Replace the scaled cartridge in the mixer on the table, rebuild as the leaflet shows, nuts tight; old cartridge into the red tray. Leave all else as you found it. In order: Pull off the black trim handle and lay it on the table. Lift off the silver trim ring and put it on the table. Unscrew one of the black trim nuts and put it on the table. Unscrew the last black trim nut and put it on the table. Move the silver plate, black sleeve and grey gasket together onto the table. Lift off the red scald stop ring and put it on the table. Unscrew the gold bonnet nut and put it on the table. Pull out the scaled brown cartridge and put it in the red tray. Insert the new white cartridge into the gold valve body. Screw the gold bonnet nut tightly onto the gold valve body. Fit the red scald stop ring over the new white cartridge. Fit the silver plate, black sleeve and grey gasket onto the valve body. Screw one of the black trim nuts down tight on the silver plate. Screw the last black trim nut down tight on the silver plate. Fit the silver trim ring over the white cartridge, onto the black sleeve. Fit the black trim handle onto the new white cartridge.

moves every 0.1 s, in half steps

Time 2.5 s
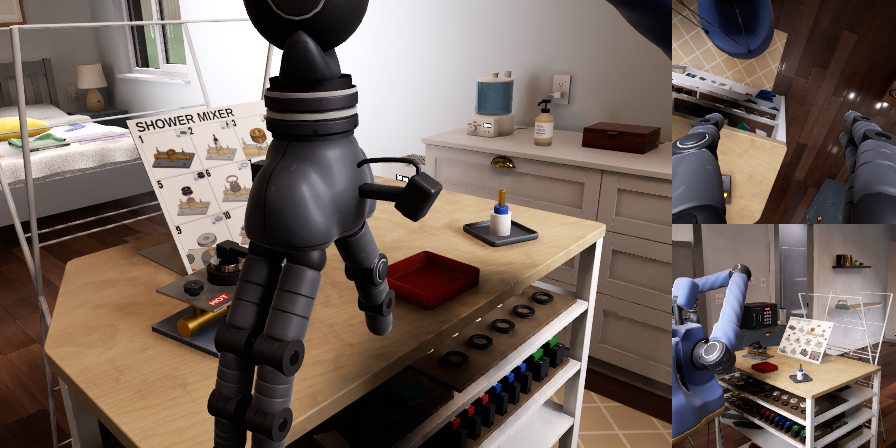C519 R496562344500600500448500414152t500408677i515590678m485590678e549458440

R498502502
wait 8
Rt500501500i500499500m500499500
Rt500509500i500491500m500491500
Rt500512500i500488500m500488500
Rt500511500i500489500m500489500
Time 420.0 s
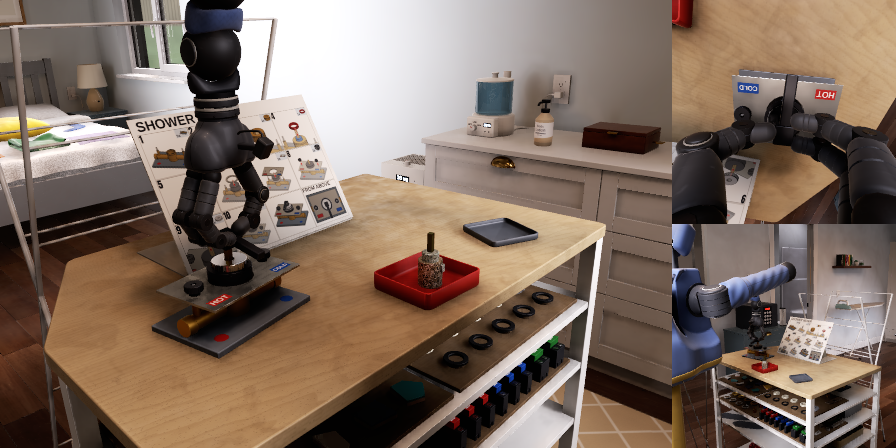C519 R459575447500600500445500417016t500479658i515516659m485519660e541456504

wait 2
Rt500512493i500495499m500488494
hold
R494508504
R490506508
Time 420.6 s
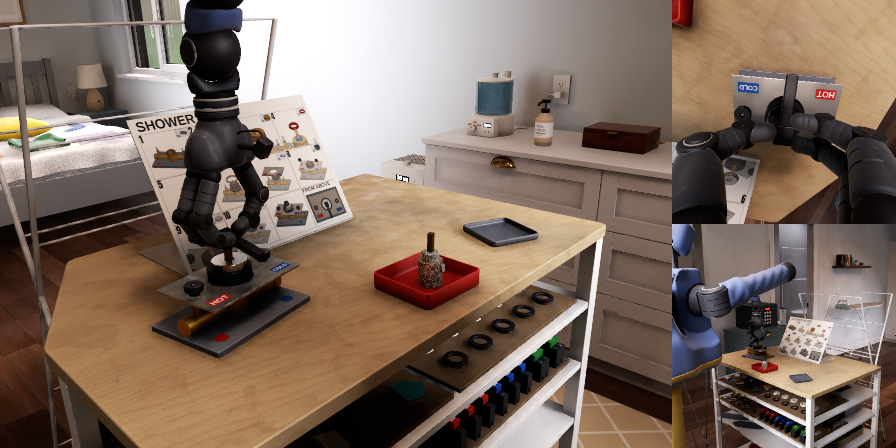C519 R459575447500600500445500416016t500479658i515517659m485519660e541456505

R494504506
R498504498
R500506496
R498508496
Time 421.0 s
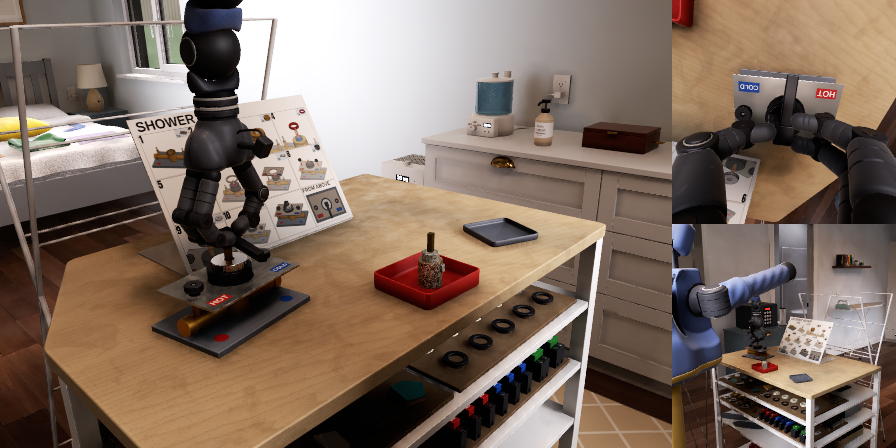C519 R459575447500600500445500417016t500479658i515517660m485519660e541456505

hold
R496510500
hold
R496506500
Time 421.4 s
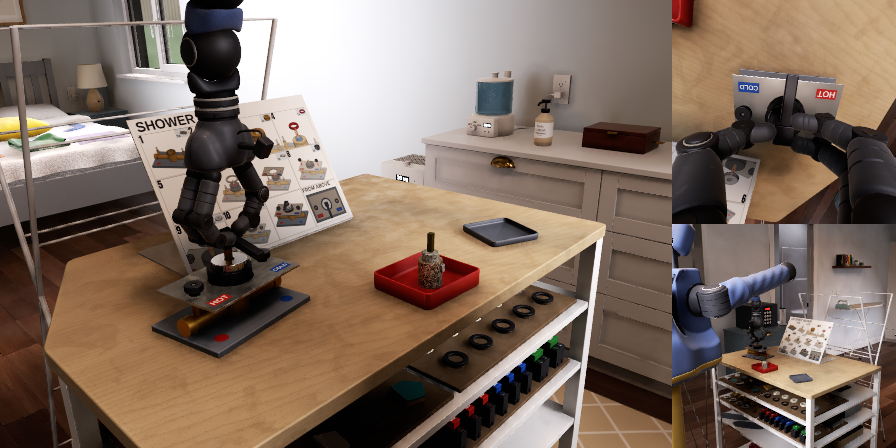C519 R459575447500600500445500417016t500479658i515517660m485519659e541456505

hold
R498504500
R498502498
hold
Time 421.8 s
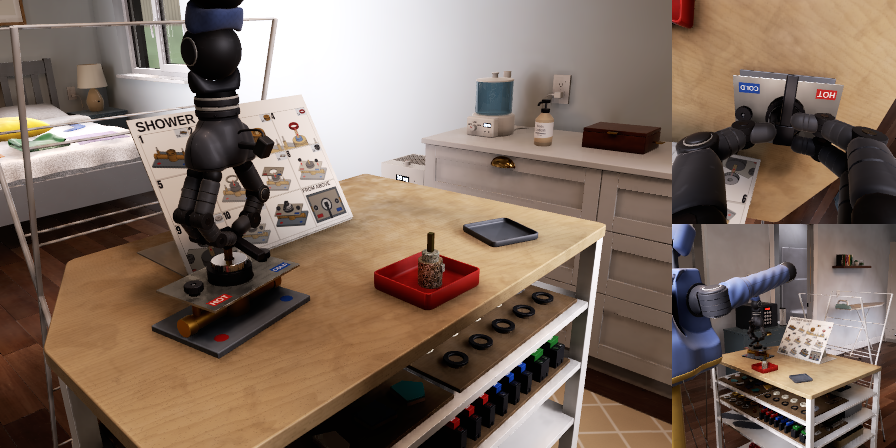C519 R460575447500600500445500417016t500479658i515517660m485519659e541456505

R494502496
R494500494
R494502496
hold
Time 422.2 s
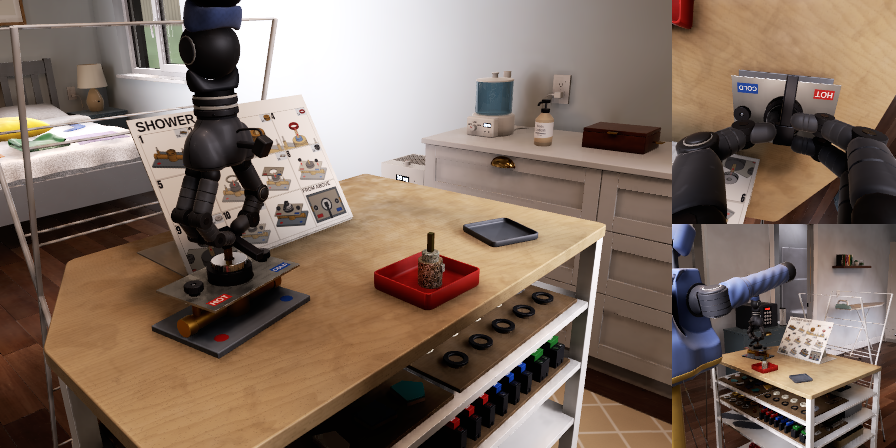C519 R459574446500600500445500417016t500479658i515517660m485519659e541456504

R496508500
R496508500
R496510500
hold
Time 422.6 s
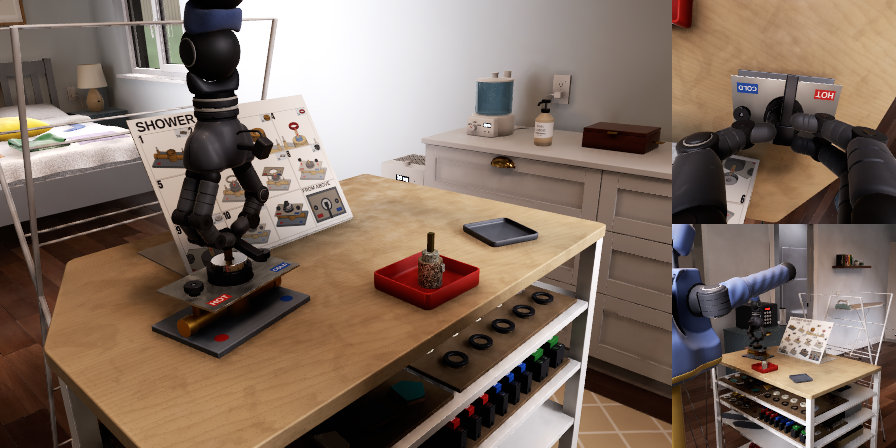C519 R459575446500600500445500417016t500479658i515517660m485519659e541456504

hold
hold
R494506500
R494504498
hold
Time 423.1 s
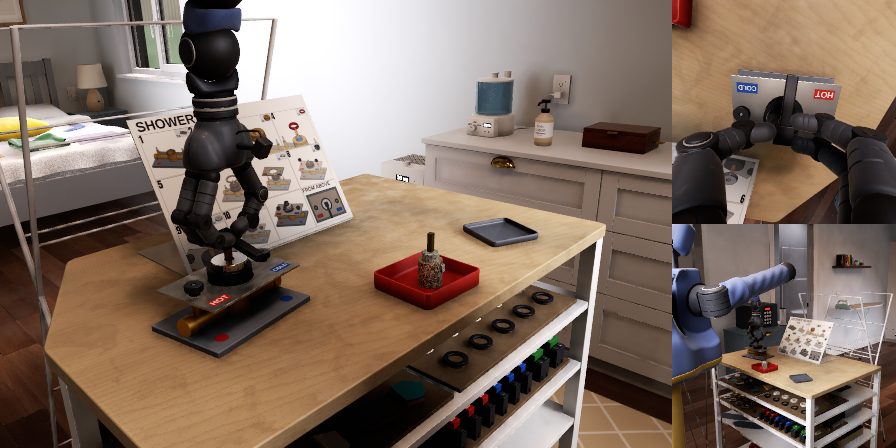C519 R459575446500600500445500417016t500479658i515517660m485519659e541456504

R492502498
hold
R494506500
hold
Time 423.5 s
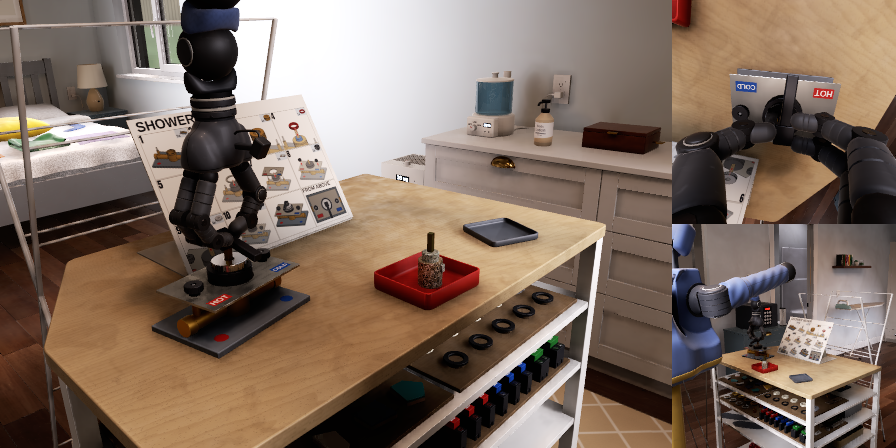C519 R459575446500600500445500417016t500479658i515517660m485519659e540456504

R496508500
R498508500
hold
hold
R494504500
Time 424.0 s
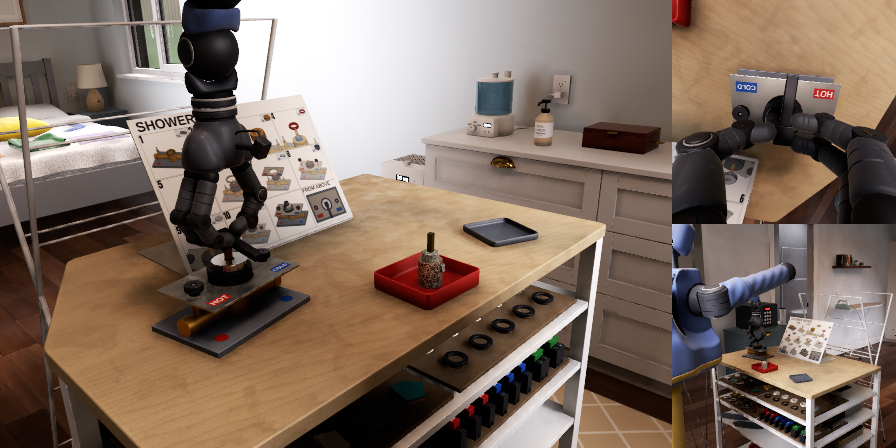C519 R459575446500600500445500417016t500479658i515517660m485519659e540456504

R492504500
R494504502i500494497m500489495
R496502502
R494504502
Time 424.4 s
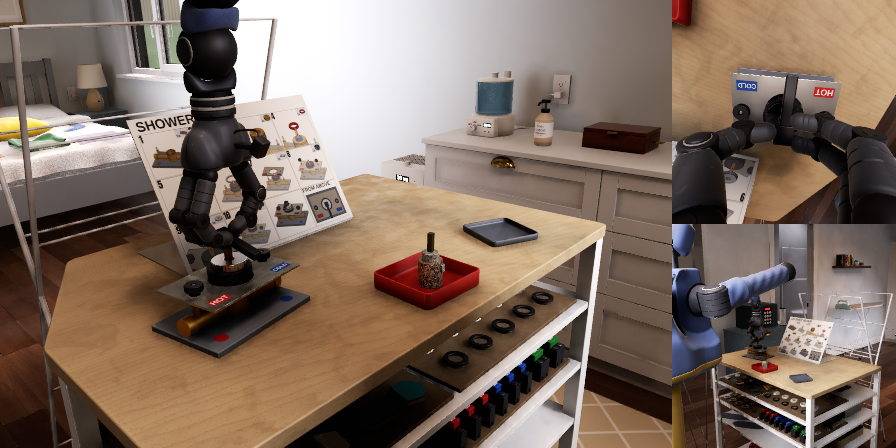C519 R458574447500600500445500417016t500479658i515517660m485519660e540456504

hold
R496506498
R498508496
hold
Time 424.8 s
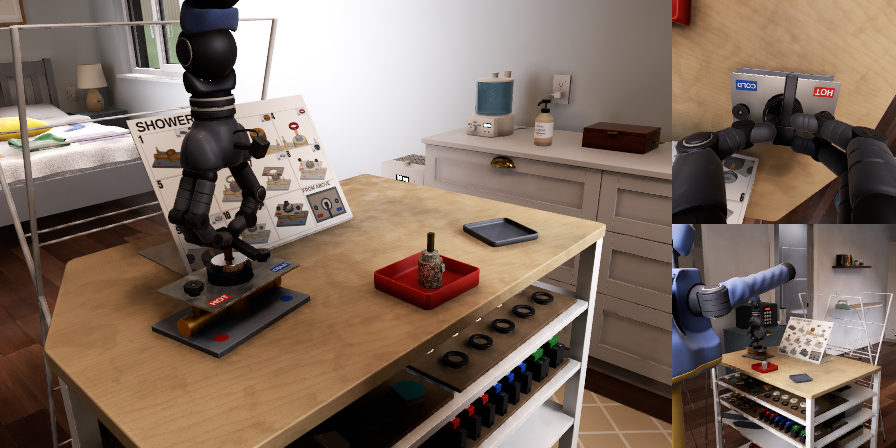C519 R458575446500600500445500417016t500479658i515516659m485519660e540456504

hold
R496506500
R494504504
R496504504
hold
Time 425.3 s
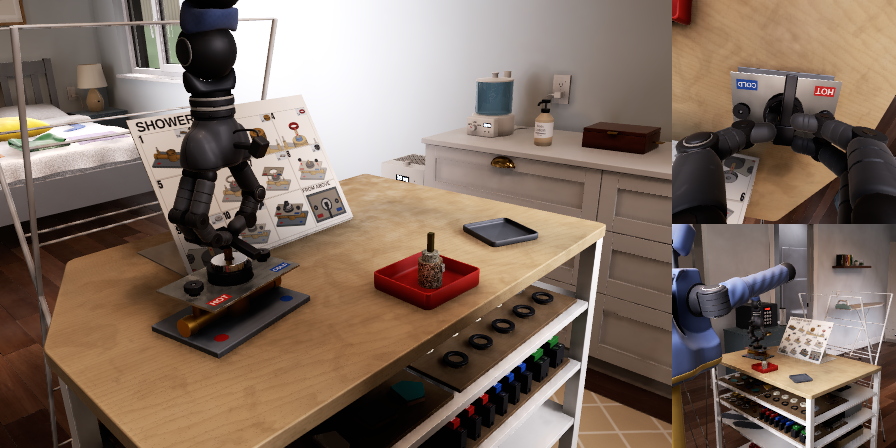C519 R458575447500600500445500417016t500479658i515516659m485519660e540456504

R498500502
R498502502
R496506500
R496510498
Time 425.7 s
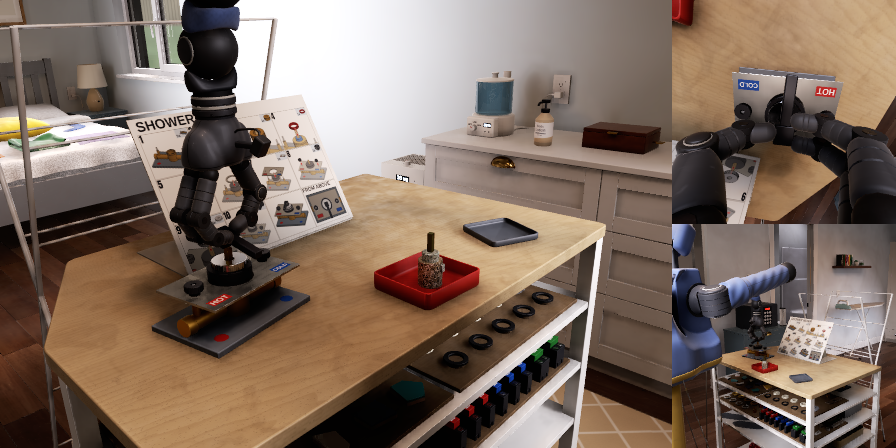C519 R458574447500600500445500417016t500479658i515516659m485519660e541456504

hold
R496510498
R494508498
R496504500
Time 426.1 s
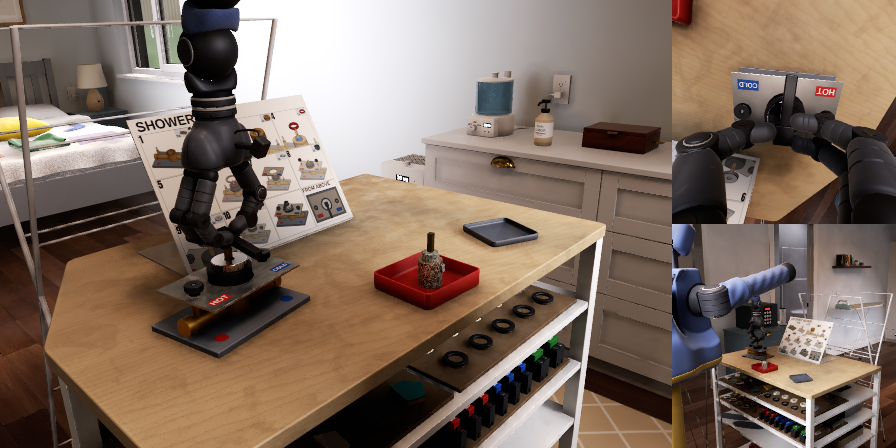C519 R458575447500600500445500417016t500479658i515516659m485519660e541457504

R500504500
hold
R498502500
R498502502
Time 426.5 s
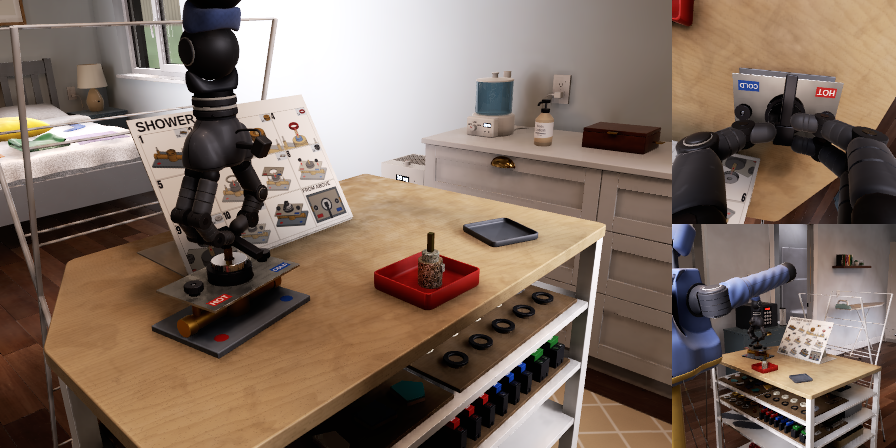C519 R459574447500600500445500416016t500479658i515516659m485519660e541456505

R498506502
hold
R496508498
hold
